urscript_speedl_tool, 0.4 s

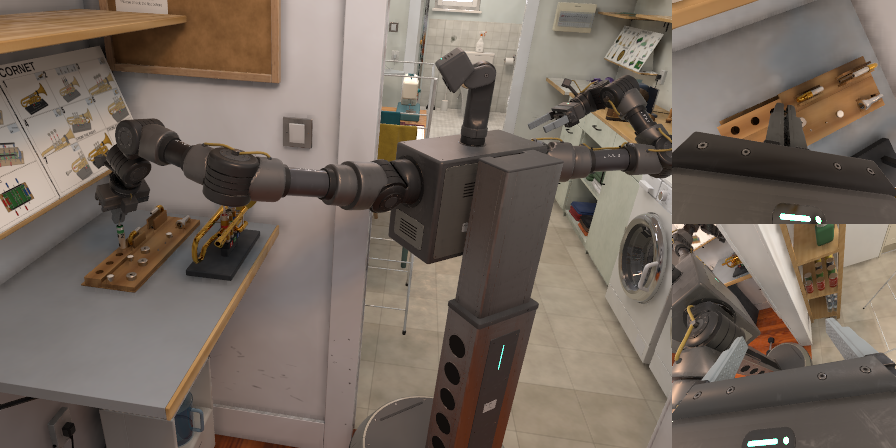R 665 398 1617, -86 49 -11, -2 18 98, 110. L -520 568 1182, -37 84 39, 72 0 69, 4. Base. Camera 699, 2 43 90, 100 -5 0

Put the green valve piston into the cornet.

speedl(in_tool([0.000, 0.000, 0.000, 0.00, 0.00, 0.00]), a=5) # right
rq_move(0) # right
speedl(in_tool([-0.025, 0.155, -0.143, 0.24, -0.04, -0.39]), a=5) # left
rq_move(255) # left
set_base([0.000, 0.000, 0.000])
